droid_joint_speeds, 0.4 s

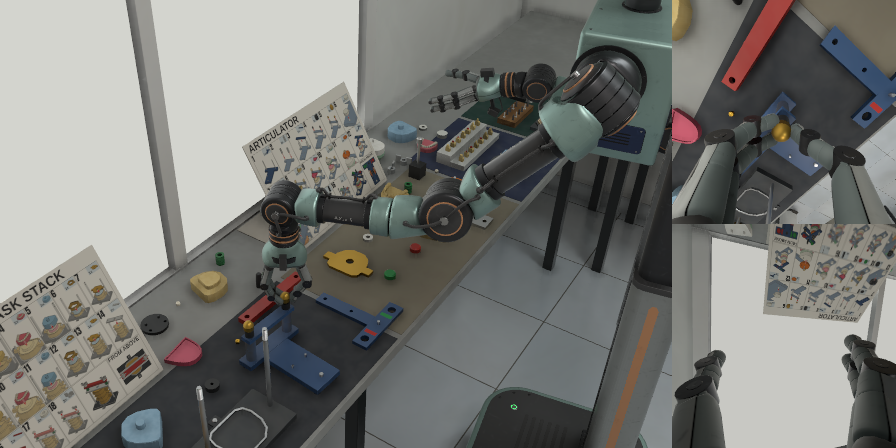R joints -30 9 138 0 -32 -89, 475 -245 1134, 97 4 -25, -7 99 -12, 126, tips 0 -75 146, 12 74 147, -12 74 147. L joints 38 16 50 12 -88 13, 595 384 918, 0 0 -100, -92 -39 0, 10, tips 0 14 145, 12 -13 146, -12 -13 146. Torso joints 867. Base. Camera -12 1476 2019, 33 -73 -59, -91 -41 0

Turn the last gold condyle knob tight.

[0.00, 0.00, 0.00, 0.00, 0.00, 0.00, 0.00, 0.000, 0.000, 0.000, 0.000, 0.000, 0.000, 0.000, 0.000, 0.000, 0.02, 0.01, -0.04, 0.01, 0.01, -2.04, 1.00, 0.000, -0.006, -0.005, 0.000, 0.003, -0.002, 0.000, 0.003, -0.003, 0.000, 0.000, 0.000, 0.000]
